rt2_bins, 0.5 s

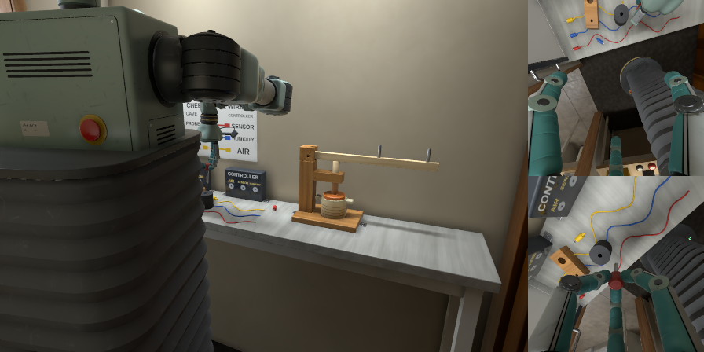R 548 -11 1016, 1 9 -100, -100 7 0, 16, tips 0 -16 146, 14 8 146, -14 8 145. L 432 137 1217, 0 0 -100, 0 -100 0, 142, tips 0 82 147, 71 -41 147, -71 -41 147. Base. Camera -507 -409 1296, 94 18 -28, 18 -98 -1

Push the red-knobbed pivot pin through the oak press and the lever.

0 110 58 109 196 100 122 253 128 133 126 123 125 125 132 126 125 128 127 128 128 128 128 0 128 128 128 128 128 128 128 128 128 128 128 128
